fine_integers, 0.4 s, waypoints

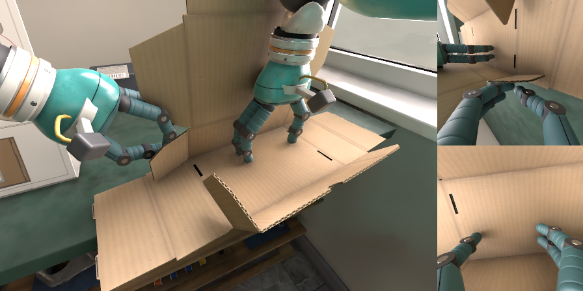R 392 -248 819, 2 2 -100, 2 100 2, 92, tips 0 -57 145, 12 51 146, -12 54 146. L 434 -70 858, 15 -70 -70, 2 71 -70, 6, tips 0 16 146, 12 -1 141, -12 -15 146. Base. Head -27 38. Camera 183 -37 1035, 70 -36 -61, -45 -89 0
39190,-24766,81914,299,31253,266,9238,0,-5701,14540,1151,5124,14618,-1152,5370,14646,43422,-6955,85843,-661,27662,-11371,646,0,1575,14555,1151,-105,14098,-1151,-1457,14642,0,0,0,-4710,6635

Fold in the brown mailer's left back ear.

39249,-24897,80654,450,31219,131,8919,0,-5164,14620,1151,5779,14697,-1152,5375,14656,43603,-13316,84553,-562,27741,-11466,1709,0,1602,14535,1151,-2397,14932,-1151,-1484,14654,-10,-17,-4,-4714,6628
